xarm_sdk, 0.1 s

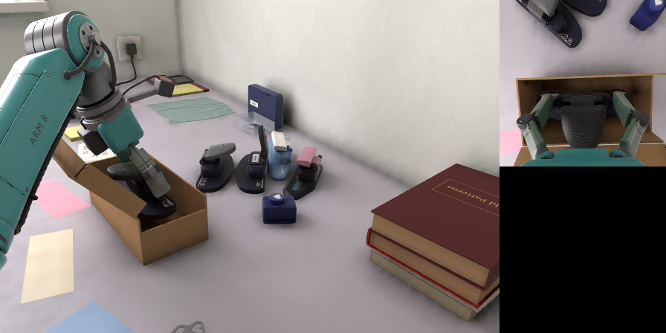R 747 481 812, 37 4 -93, 12 -99 0, 95. Camera 587 -106 1115, 46 78 -43, 86 -51 0
arm.set_servo_cartesian([747.4, 480.5, 812.4, 179.8, -21.8, 7.0])
arm.set_gripper_position(837)

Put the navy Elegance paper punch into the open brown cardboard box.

arm.set_servo_cartesian([746.8, 480.4, 791.4, 179.9, -21.9, 7.0])
arm.set_gripper_position(792)
